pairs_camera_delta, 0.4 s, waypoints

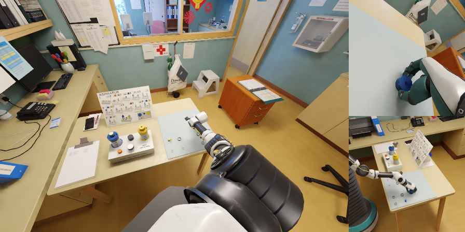R 174 77 1010, 0 71 71, -1 -71 71, 34, tips 15 21 124, 24 70 125, 6 70 125, -10 40 62, -21 39 56. Base. Head -43 45. Camera 1561, 0 -70 -71

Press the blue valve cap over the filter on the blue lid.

position x=-11 y=-24 z=-29 rotation rx=+0.0 ry=-1.4 rz=-1.4 grip=-15 thumb thumb_x=+1 thumb_y=+22 thumb_z=-5 index index_x=-1 index_y=-12 index_z=-3 middle middle_x=+0 middle_y=-10 middle_z=-3 ring ring_x=+0 ring_y=+0 ring_z=-4 little little_x=+0 little_y=+0 little_z=-2 | base forward=+0 left=+0 turn_left=+0.0
